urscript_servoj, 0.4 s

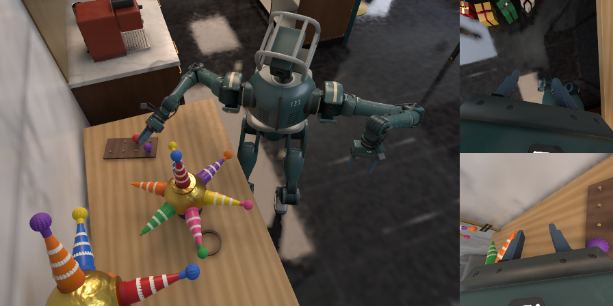R joints 112 143 -105 134 -138 46 -105, 272 -600 194, 72 -52 -46, -69 -49 -53, 50. L joints 101 85 -70 130 101 -103 46, 335 337 269, 25 0 -97, 0 -100 0, 66. Torso joints 335. Base. Camera 1094 -51 1334, -58 -10 -81, -15 99 -1
servoj([1.9483, 2.5020, -1.8334, 2.3383, -2.4134, 0.8049, -1.8271]) # right
rq_move(138) # right
servoj([1.7709, 1.4816, -1.2164, 2.2724, 1.7699, -1.8019, 0.8112]) # left
rq_move(101) # left
set_torso([0.335])
set_base([0.000, 0.000, 0.0000])

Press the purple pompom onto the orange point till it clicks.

servoj([1.4438, 2.5651, -1.8640, 2.1937, -2.2882, 0.1407, -2.1346]) # right
servoj([1.7713, 1.4806, -1.2160, 2.2722, 1.7702, -1.8027, 0.8120]) # left
